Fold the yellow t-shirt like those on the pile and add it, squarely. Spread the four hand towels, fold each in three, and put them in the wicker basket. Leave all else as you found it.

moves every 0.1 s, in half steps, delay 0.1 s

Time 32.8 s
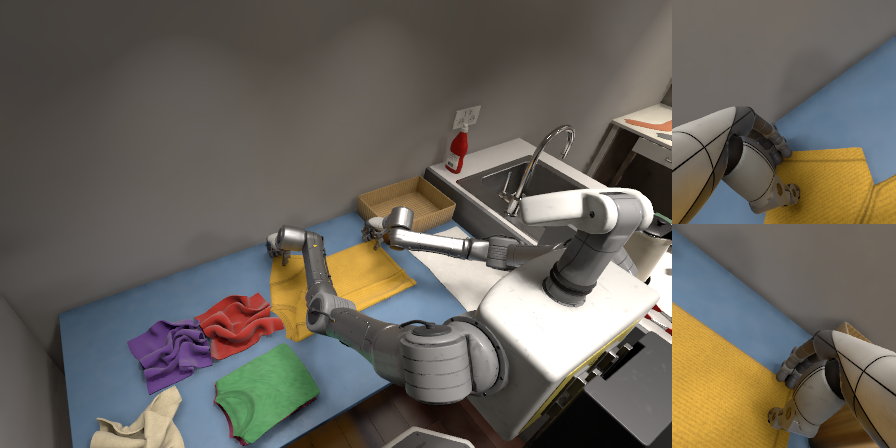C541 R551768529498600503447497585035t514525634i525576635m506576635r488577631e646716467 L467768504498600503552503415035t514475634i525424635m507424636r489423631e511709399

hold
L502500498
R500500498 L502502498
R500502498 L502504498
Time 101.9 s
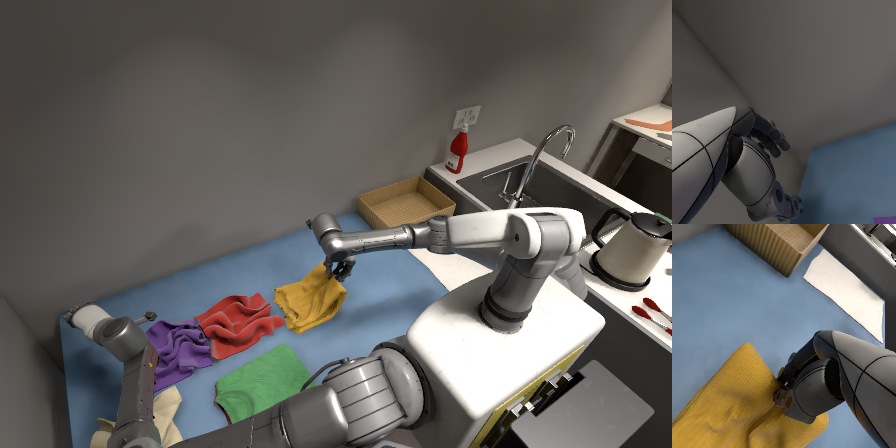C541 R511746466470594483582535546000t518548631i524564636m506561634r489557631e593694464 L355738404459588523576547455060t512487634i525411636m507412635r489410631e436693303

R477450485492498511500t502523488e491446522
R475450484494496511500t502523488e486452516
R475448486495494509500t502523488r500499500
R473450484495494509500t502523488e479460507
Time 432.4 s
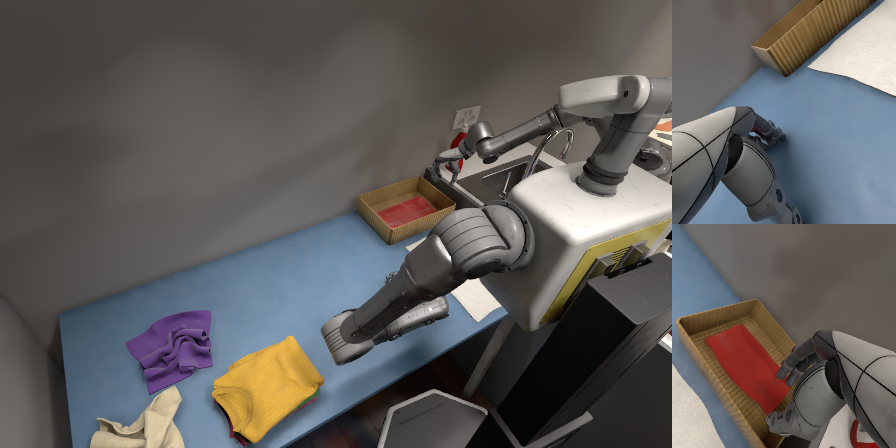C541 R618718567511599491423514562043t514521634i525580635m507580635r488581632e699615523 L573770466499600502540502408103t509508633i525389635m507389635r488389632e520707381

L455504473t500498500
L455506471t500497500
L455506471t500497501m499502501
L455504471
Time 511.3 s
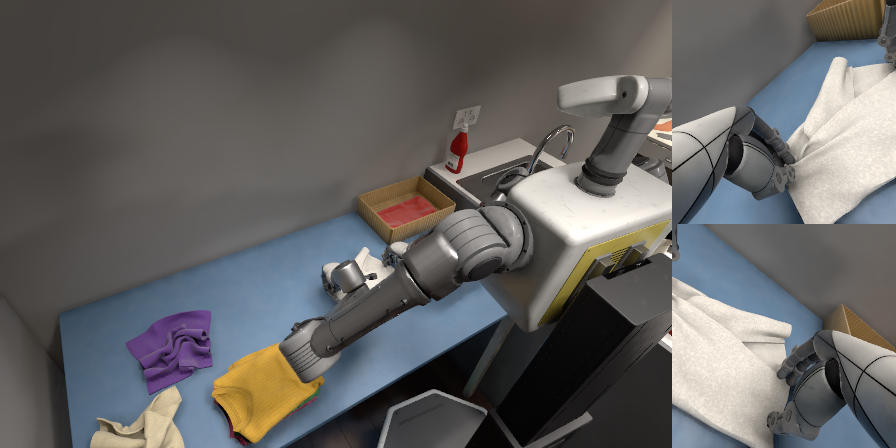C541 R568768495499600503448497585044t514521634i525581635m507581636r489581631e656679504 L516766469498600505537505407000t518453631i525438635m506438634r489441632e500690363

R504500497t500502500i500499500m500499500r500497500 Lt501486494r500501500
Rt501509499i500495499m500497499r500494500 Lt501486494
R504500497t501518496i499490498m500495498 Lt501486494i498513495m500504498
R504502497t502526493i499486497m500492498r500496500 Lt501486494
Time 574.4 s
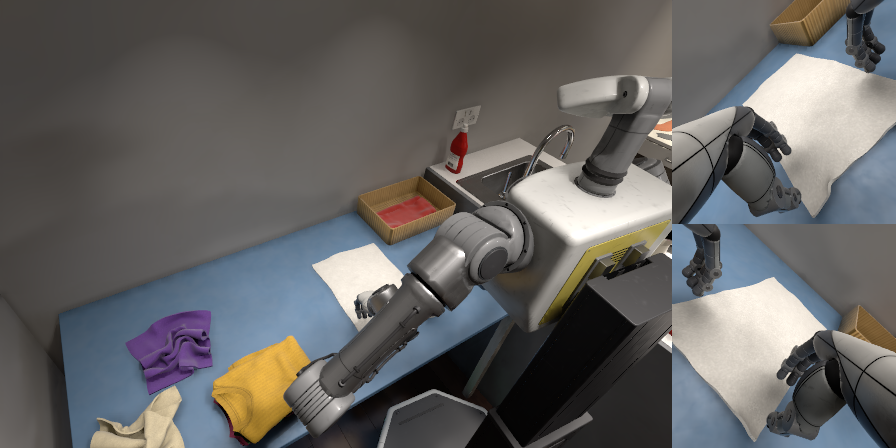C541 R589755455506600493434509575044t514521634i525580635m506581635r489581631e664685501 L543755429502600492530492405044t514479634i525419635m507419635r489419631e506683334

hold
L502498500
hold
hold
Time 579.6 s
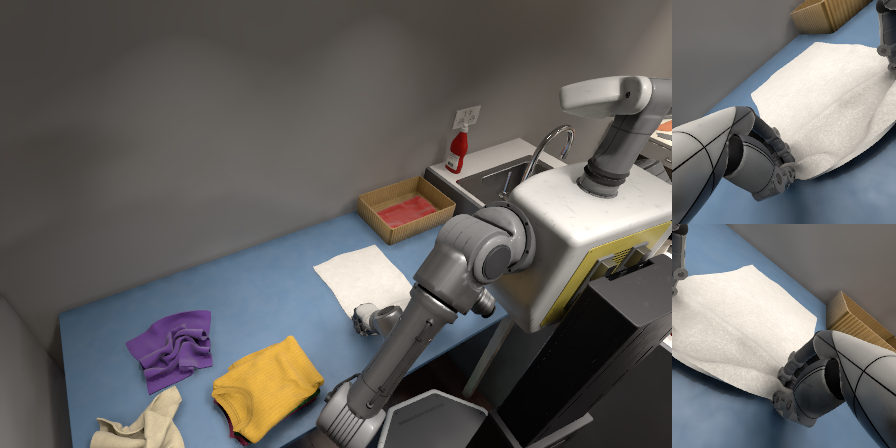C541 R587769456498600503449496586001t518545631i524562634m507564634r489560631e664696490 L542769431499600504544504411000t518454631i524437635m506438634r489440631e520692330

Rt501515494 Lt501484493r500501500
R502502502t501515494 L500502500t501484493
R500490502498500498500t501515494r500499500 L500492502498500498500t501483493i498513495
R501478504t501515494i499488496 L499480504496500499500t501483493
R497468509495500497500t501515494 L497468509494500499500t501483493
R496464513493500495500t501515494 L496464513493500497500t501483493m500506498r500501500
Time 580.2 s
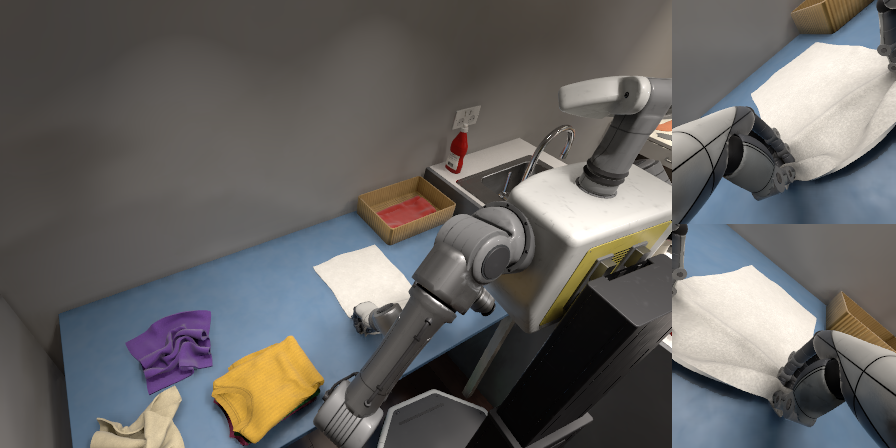C541 R587767457499600502449498586002t518545631i524563634m507564634r489560631e665696491 L541768431499600502544502410000t518454632i524437635m506438634r489441631e519692331

R493466517493500497500t501516494e494476525 L493464517493500497500t501483493
R490470524493500497500t501516494m499493498 L488468524491498497500t501483493i499514495
R486474528493500497500t501516493i498487495r500499500 L485474531491498497500t501483492m499507497
R485476533493500497500t501517493 L485478533493500497500t501482492r500501500
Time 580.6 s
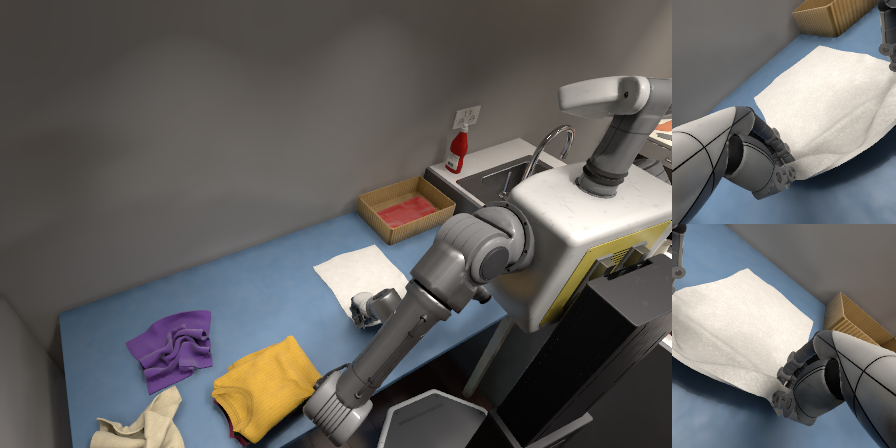C541 R585761461502600497449503586001t518545632i525562635m507564635r489559631e664691495 L539761435502600497545497411000t518453632i524437635m507438635r489442631e513691336

R487480534495500497500t501517493m500492497 L485480531494500499500t501482492e470496541
R487484532495500497500t501517493r500499500 L483484533494500499500t501482492m500507497
R485490533495500497500t501517493i498486495 L483488535495500497500t501482492
R483492535495500497500t501517493e491476520 L481492535495500497500t501482492i497514495
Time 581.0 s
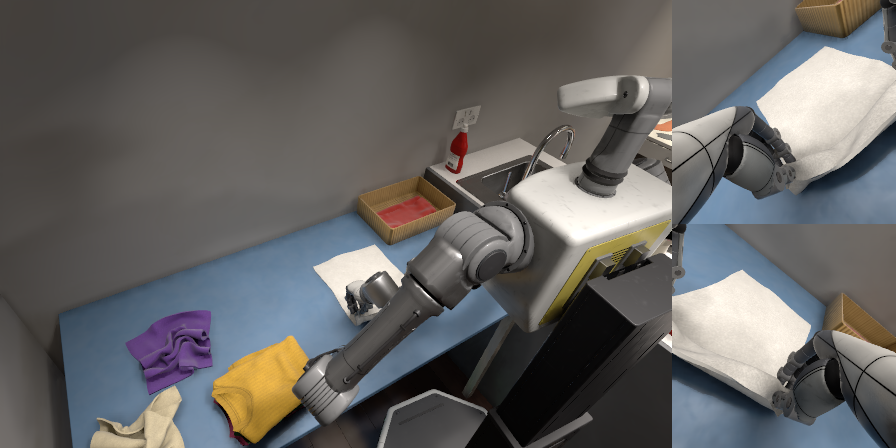C541 R582757467504600493449508586001t518545632i525562635m506563635r489558631e664687499 L536757442504600492545492411000t518453632i525438635m506438635r489443631e508690344

R484496537495500497500t501518493e491476520 L481494535495498497500t501482492
R486498537495500497500t501518493e494480515 L483498535494498499500t501482492m500507497
R486502537494502499500t501518492r500499500e496482513 L483502535494500499500t502481492i498514494
R486504537494500499500t501518492 L483504535493500497500t502481492m500507497
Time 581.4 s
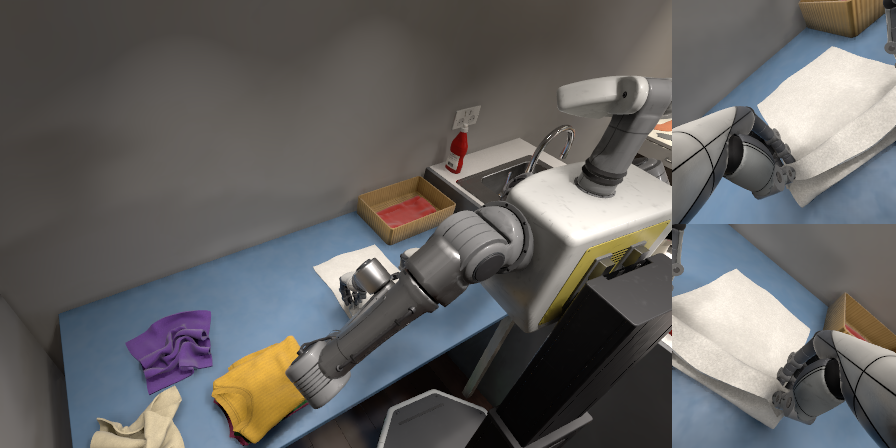C541 R578756475507599489450513585001t518545632i525562635m507563635r489558631e662682503 L531756449506599488546487412000t518454632i524438635m506439635r489443631e504691352

R485508535493500497500t501518492i498486495m500492497 L483508535493500497500t502481492
R487514532493500497500t501518492 L483514533493500497500t502481492r500501500
R488520528493500497500t501518492 L484520529493498497500t502481492i498515494
R492524524493500495500t502519492m499491497 L488524524493498497500t502481491
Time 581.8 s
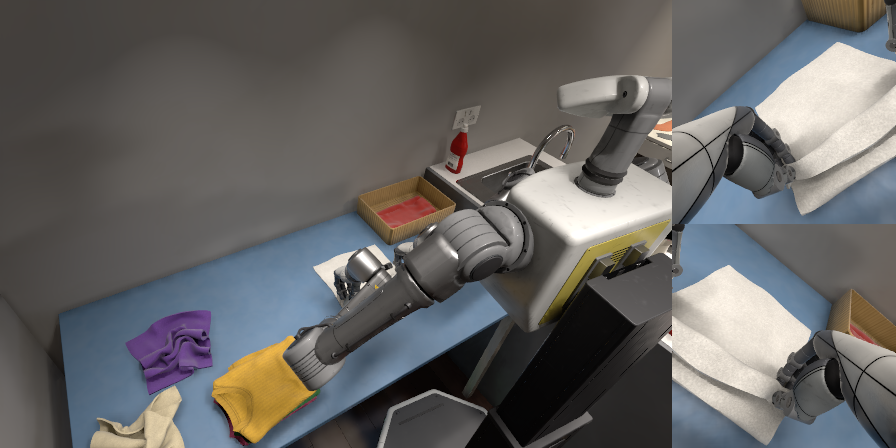C541 R574758482510598484450519585001t518545632i525562635m507563635r489557631e661680505 L527759457508598483545481413000t518453632i524438635m506438635r489443631e502691361

R495524517493500497500t502519492i498485495r500499500 L494522515493500497500t502481491m500508497
R497520509496500499500t502519491i498485494m499491496 L499518508495500497500t502481491
R500510502t502520491 L500510502498500498500t502481492
Rt502521491m500491496r500499500 Lt502481491
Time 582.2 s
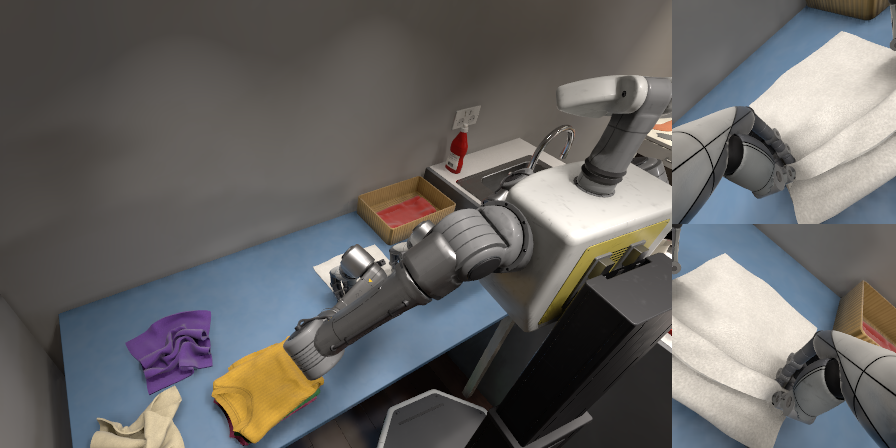C541 R573764486513597479451524584001t518544633i526561635m506562636r489556631e659680504 L525764461512597478545476414000t518454632i524438635m507439635r489444631e502693367

R504498497500500500500t502521491 Lt502481491
Rt502521491 Lt502481491
Rt502521491 Lt502481491
Rt502520491 Lt502481492
R502498500t501515495i497489496m500493497r500502500 Lt501487495i499512496m499506498r500499500
Rt500503499i498497498m500498498r500506500 L502496500500500502500t499499499i500505498m500502499r500495500
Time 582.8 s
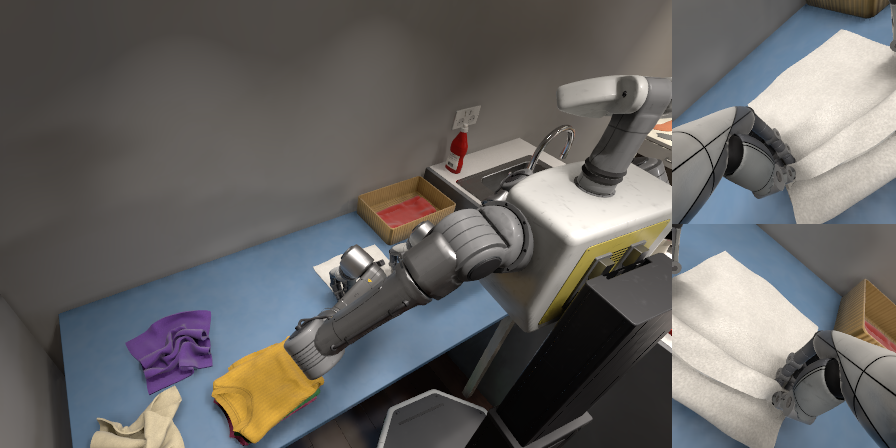C541 R573764486513597479451524584001t518544633i526561635m507562636r489556631e659680504 L525764460511597478545475414000t518454633i525438635m506439635r489444631e502693367

R502496500502500502500t498492502i499505500m500504500r500509500 L504494499503500504500t498510502i500497500m500495500r500491500
R502494498505500505500t499494502i500501500m500500499r500506500 L504494497505500503500t499507502i500499500m500499500r500494500
R504496497507500505500t498491501i500504500m500503499r500506500 L504494497509500503500t498511502i500496500m500495500r500494500
R504496497509500507500t499495500i500502500m500501500r500503500e500502500 L504494497511500504500t499504500i500498500m500499500r500498500
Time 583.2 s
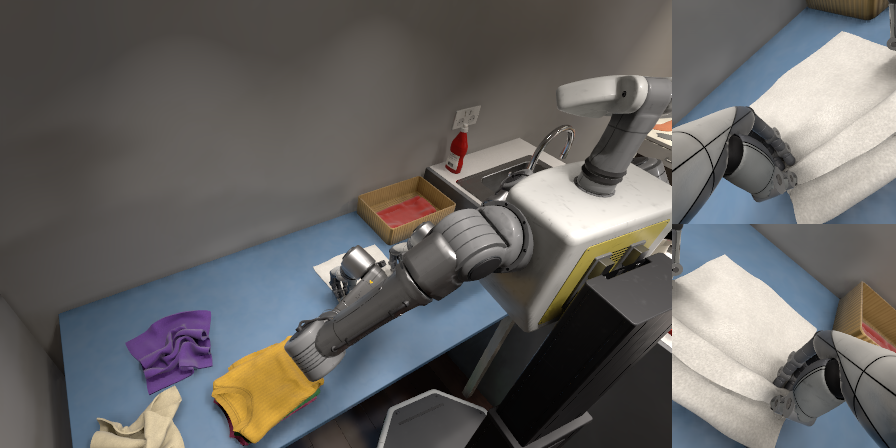C541 R572763486511598481451521584010t516538634i525564636m507564635r489563631e660680504 L525764460510598480545478414009t517461634i525437635m506436635r489436631e503693366

R502498498511500506500t499495500i500505500m500504500r500505500 L504496497511500506500t499505500i500495500m500495500r500495500
R502498498513500508500t500499500i500501500m500501500r500502500 L504498497513500508500t500500499i500499500m500499500r500499500
R504498497513500508500t500497500i500504500m500504500r500504500 L504498497515500508500t500503500i500497500m500496500r500496500e511504480
R505498495513500508500t500499500i500501500m500502500r500501500 L505498495515500508500t500501500i500499500m500499500r500499500
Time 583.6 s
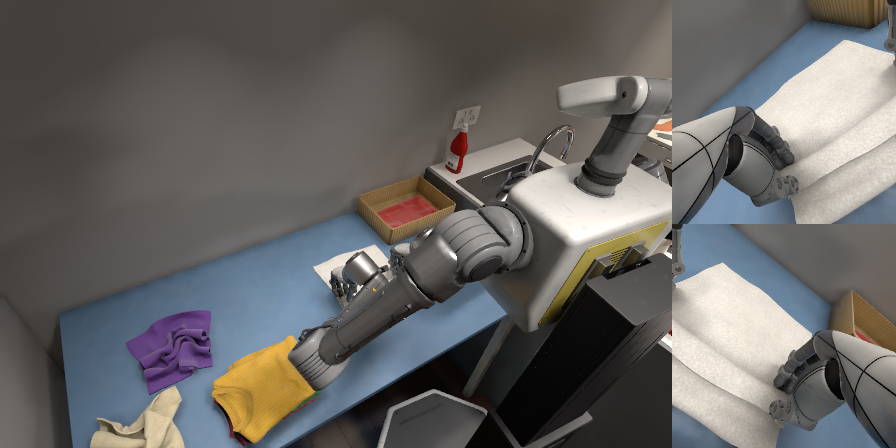C541 R572763486506599490450512586017t516533634i525567635m507567635r489568631e660682503 L525763460505599489546488412017t516466634i525433635m506433635r489433631e505694362

R503498495516500510500t499496500i500505500m500505500r500505500 L503498495515500508500t499505500i500495500m500495500r500495500
R503500495518500509500t500499500i500501500m500501500r500501500 L505500495518500509500t500502500i500498500m500499500r500498500
R503504493520500513500t499496500i500504500m500504500r500504500 L507504495522500513500t499505500i500495500m500496500r500495500
R503508493525500516500t499494500i500506500m500506500r500506500 L509508493527500514500t499506500i500494500m500494500r500494500
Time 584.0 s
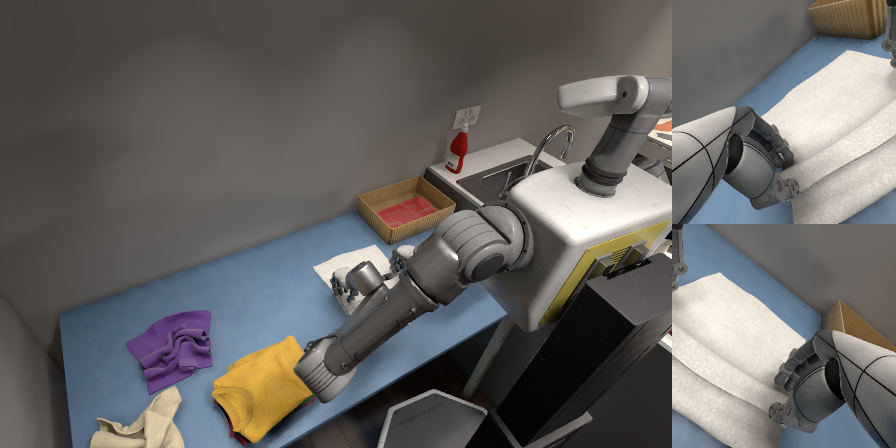C541 R572763486499600502449498586024t515531634i525571635m507571635r489571631e662685501 L526763460499600501546502411024t515469634i525430635m506429635r489429631e508696356

R503508493522500513500t498490500i500510500m500510500r500510500e499520482 L507508495522500511500t498509500i500491500m500490500r500491500
R500506498515500508500m500507500e494510491 L504506497515500508500i500493500r500493500
R494504511509500505500i500504500 L496504511509500505500
R487502522 L490502524505500503500
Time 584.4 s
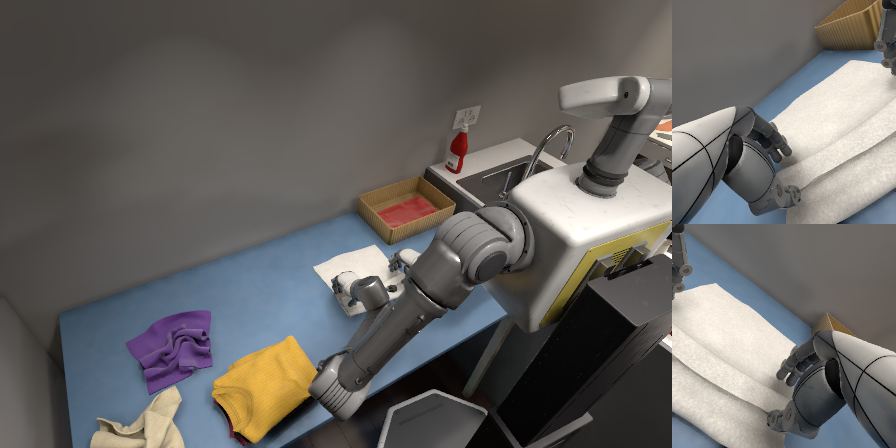C541 R572765486491598515450482585042t514522634i525580635m507580635r489581631e662689497 L526765460492599515546517413041t514478634i525421635m506420635r489420631e516699349

R483500531500500502500 L483498533502500502500t500501500
R481498535500500502500e487486508 L481498535e485500535
R483498533e487484510 L483498533e485498535
R484496529 L485498531e489500532
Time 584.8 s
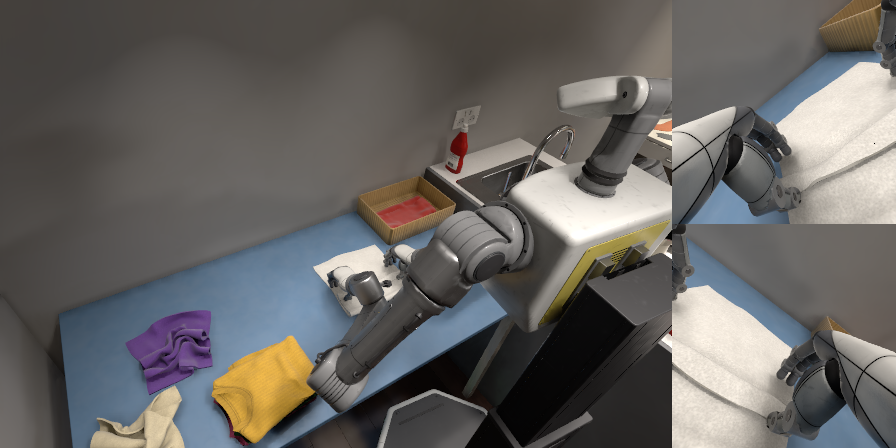C541 R568765493490598516450481585044t514520634i525580635m507580635r489581631e660688498 L522765467491598516546519413043t514479634i525420635m506419635r489419631e515700354

R486498528 L484496529e491502530
R486498528 L484496529e492500528
R486498528 L486496528e493500530
R486496528m500501500 L486496528i500499500r500499500e491500530
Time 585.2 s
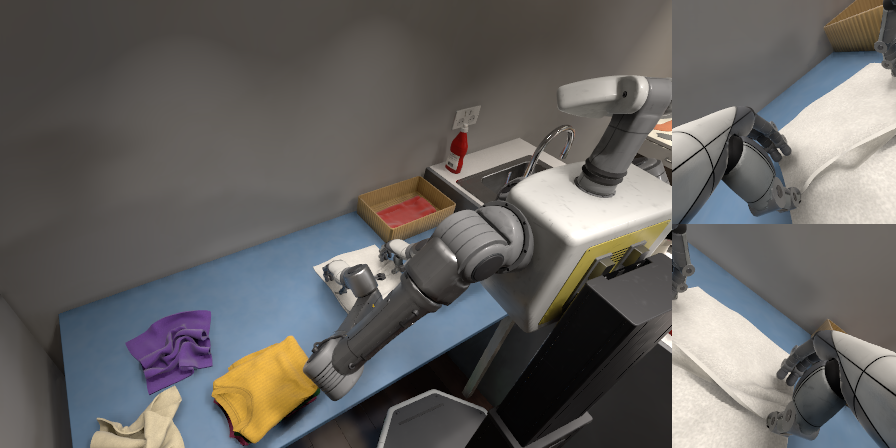C541 R563765500490598516450481585044t514520634i525580635m507580635r489581631e657685500 L518765475491598516546519413043t514479634i525420635m506419635r489419631e512700361

R487488530498500498500 L485488531498500498500e481494535
R485478533493498495500i500501500r500501500 L483480531493500497500t500501500i500499500m500499500r500499500
R486468537487498492500t500499500m500501500 L481468533487500494500i500499500r500499500
R488464536482498491500i500502500r500501500 L481460533480500491500t500502500i500499500m500498500r500499500
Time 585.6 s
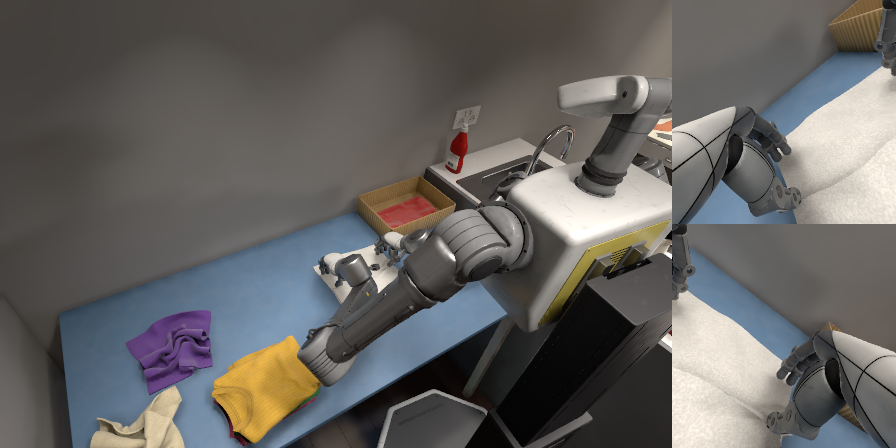C541 R560762507494599511449488585045t514520634i525581635m507581635r489582631e655680503 L514762481494599511546513412045t514479634i525419635m506419635r489418631e507697369

R488462538480496489500r500501500 L481462533478500489500m500499500
R488470536478496487500t500499500m500501500e480446529 L481470533478500489500i500499500m500499500r500499500
R491478532480498489500 L484478527480500489500
R494484523487498492500 L489484520485500492500
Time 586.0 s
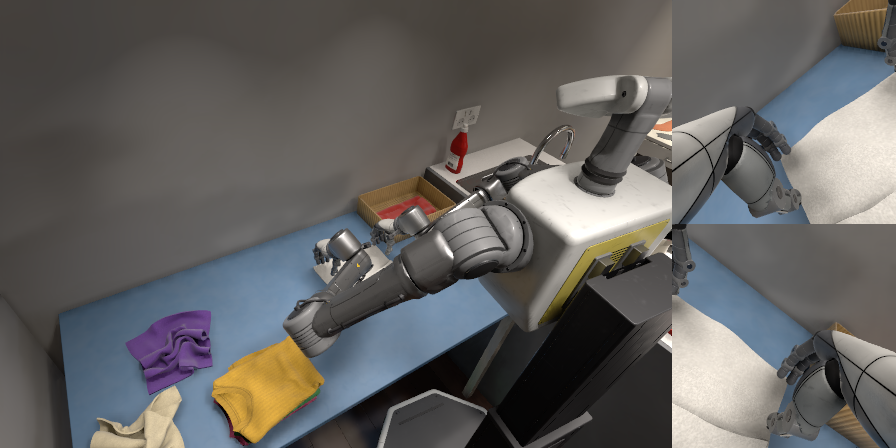C541 R558756513501600497447503585047t513519634i525582635m507582635r489583631e653672508 L510756487501600498546498411047t513481634i525418635m506418635r489417631e500692379

R500490510493498495500 L495490509491500497500
R502494502498500498500
L504496497500500500500
hold
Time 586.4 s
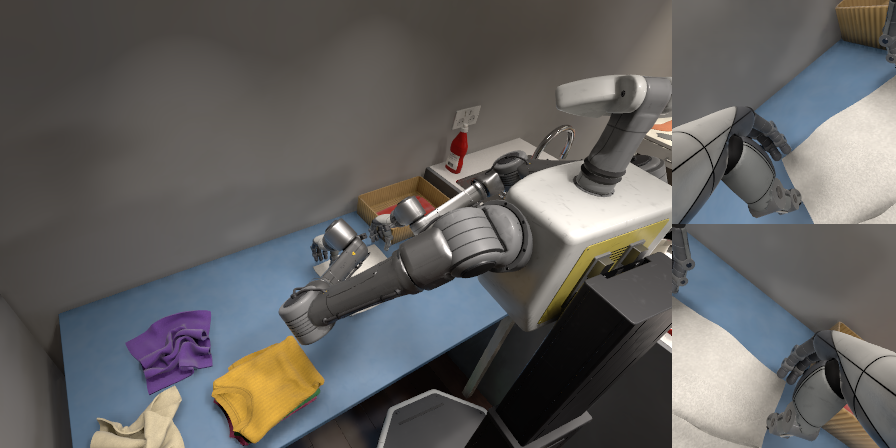C541 R557755515505600492446509584047t513519634i525582635m507583635r489583631e651668510 L509755489503600492546491412047t513481634i525418635m506417635r489417631e498689384

R502500500 L500500500
R499508506504500501500 L497508507504498501500
R496518513509502505500t500501500i500499500m500499500 L494516511507496505500t500499500i500501500m500501500r500501500
R493526517511502506500 L490524514511496506500
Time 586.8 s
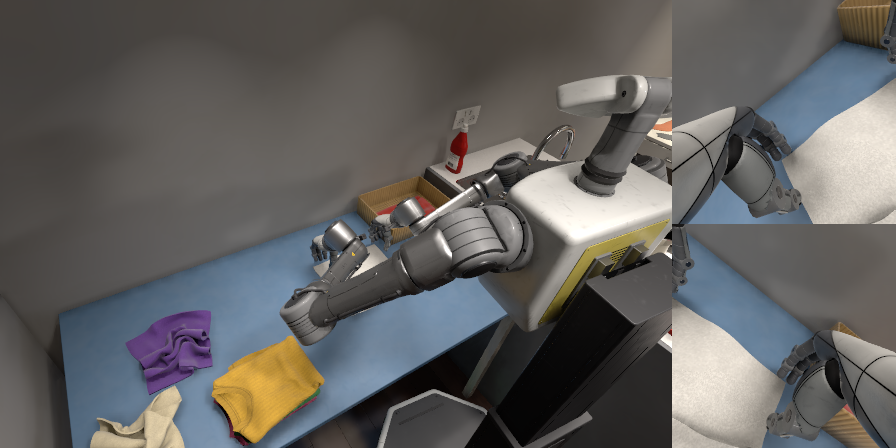C541 R556756516504600494447507584047t513519634i525582635m507583635r489583631e651668509 L508756490503600494547493412047t513481634i525418635m506417635r489417631e498689384

R491532518511502508500 L490532516513496506500
R492532513509502507500r500499500 L492534511511498504500
R497532507507502505500e489522481 L497532509507498503500e517516507
R501528504505502503500 L499528504505498503500e513512508
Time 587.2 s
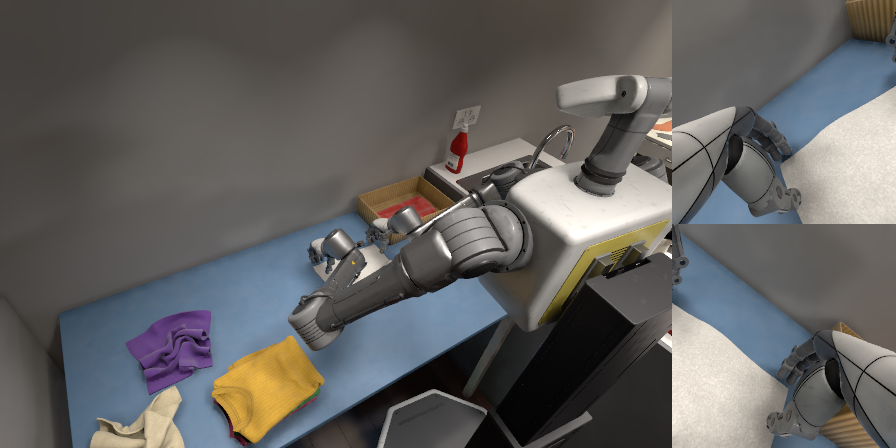C541 R554764520499600502448498585045t514520634i525582635m507582635r489582631e649675504 L506764493500600501549501413045t514480634i525418635m506418635r489418631e503695385

R502526502505502503500 L500524502
R502518500502502502500 L502518502502500502500
R502510500 L502510500
R502504500 L502504500
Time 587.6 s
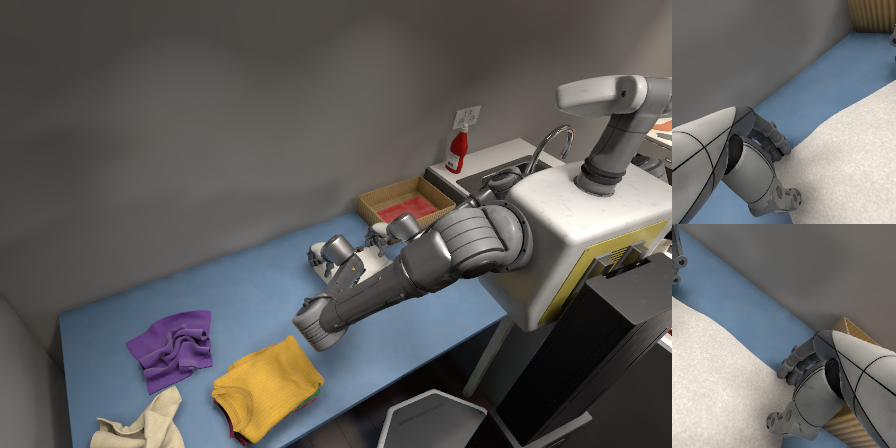C541 R554768521498600503449497586045t514520634i525582635m507582635r489582631e648678502 L505768494498600503550503413045t514480634i525418635m506418635r489418631e505696385

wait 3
R502500500
R502502500 L502500498
Rt500499499 L502502498t500501500
hold
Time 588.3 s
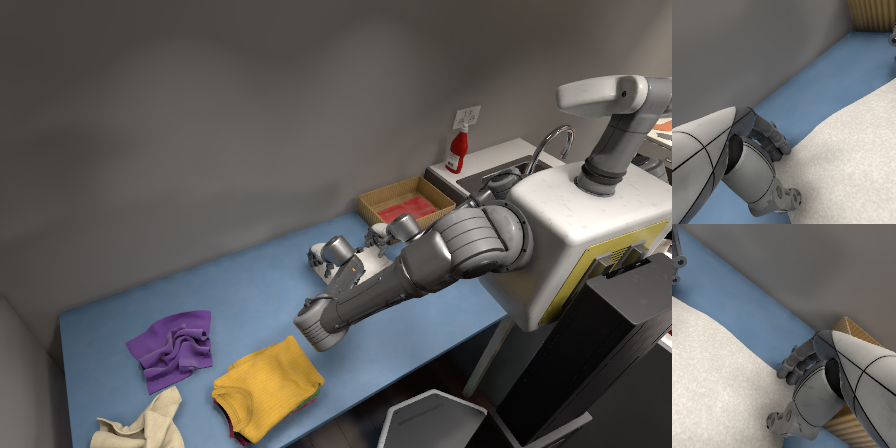C541 R554769521498600503449497586045t514520634i525582635m507582635r489582631e647678502 L505769494498600503550503413045t514480634i525418635m506418635r489418631e506697385

R502502500 L502502500
R502502500
R502502500t500502501i500498500m500498500r500498500 L502502498t500499500r500503500
Rt500509499i499495499r500495500 Lt501490498i499505499m500503499r500506500
Rt501520497i499489498m500495499r500494500 L502504498t501481497i499510499m500505499
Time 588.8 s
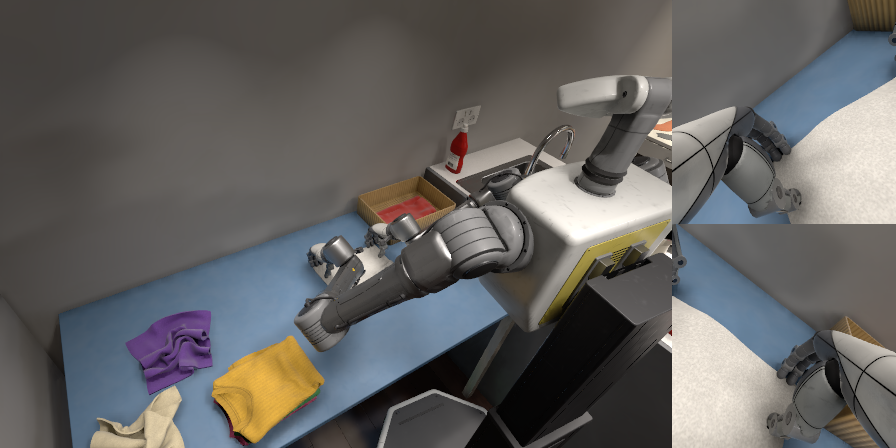C541 R554769521498600503449497586046t514519633i525581635m507581635r489582631e647679502 L505769494498600503550503413046t514480634i525418635m506418635r489418631e506697385

R502504500t502527494i499486497m499493498r500495500 Lt502477495i499513498m500507499
Rt502522494i499487497m499492498r500496500 Lt501478494i499512497m500508498r500503500
Rt500510498i500492499m500494500r500495500 L504500497t500489497i500508498m500507499r500505500
R502500500t498498502i500498501r500494500 L504500497t498500501i500502500m500504500r500506500
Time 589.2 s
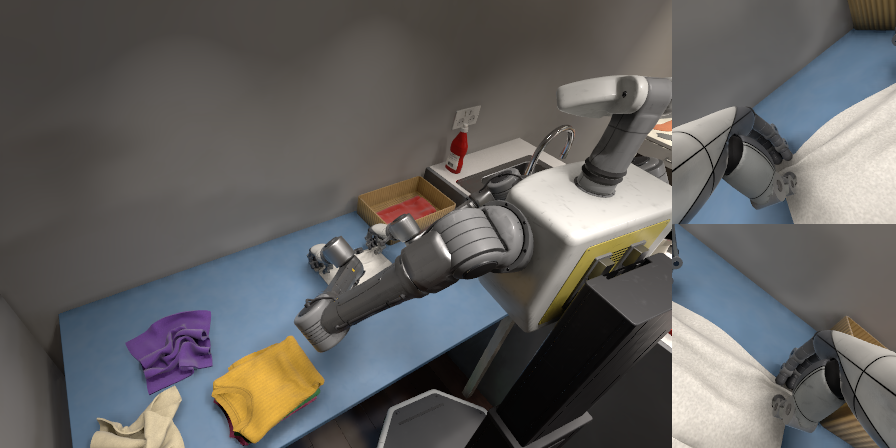C541 R554769521498600503449497586012t518543629i524568633m506574633r489575631e647679501 L505769494498600503550503413014t517459630i524431633m506425634r489424631e506697385

R504502499t497493503i500500501r500494500 L504502497t497507503i501499501r500505500
Rt498493503i500500501m500498501r500495500 Lt497508503i500497502m500501501r500504500
Rt498494502i501501501r500496500 Lt498507503r500503500
R502504500t498495502 L502504500t498506502
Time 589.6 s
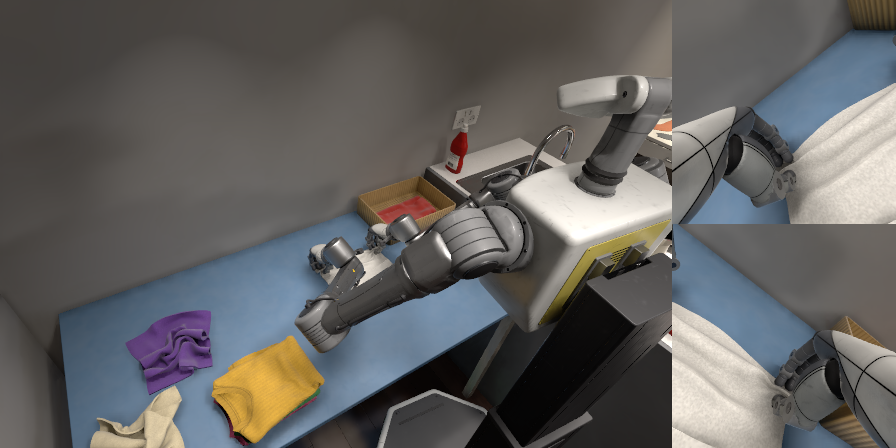C541 R554769521498600503449496586013t517540631i524567634m507571634r489568631e647679501 L505770493498600503550503413013t517460631i524433633m506429634r489431631e506697385

Rt499495502r500498500 L502506500i501498501r500502500
Lt499505501r500502500
Rr500498500 Li501497501m500500501
Rt499495501i500502501r499500500 Lt499506502r499500500
R504506499t498492501i500505501m500502501r500505500 L503504495t498508502i500495501m500498501r500496500
Rt498490502i500508501m500505501r500510500 Lt498510502i500493501m500495501r500491500
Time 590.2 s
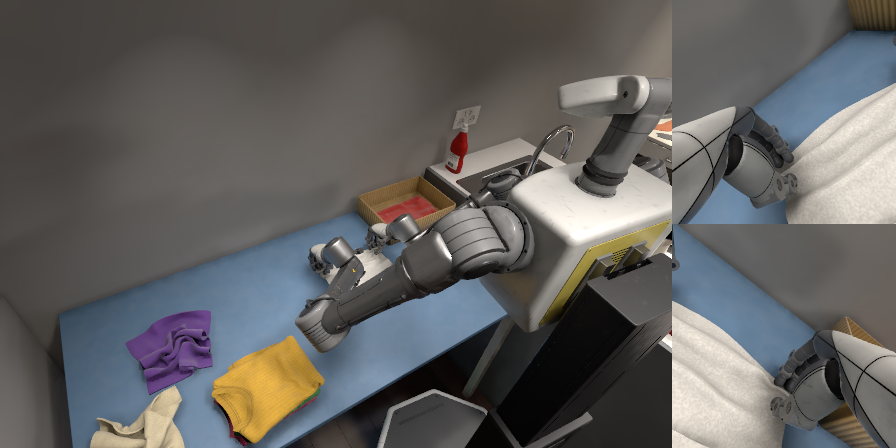C541 R553769521498600503449496586015t516537633i525567635m506570635r489565631e647679501 L505769494498600503550504413016t516464633i524432634m506430635r488434631e506697385

Rt498489502i500508501m500506501r500510500 Lt498510501i500493501r500491500
Rt498489502i501507501m500506501 Lt498510501i501494501m500495500
R502504500t498488501i501506500m500505500 Lt498510501i501495501
Rt498488501 Lt498509502i501495501
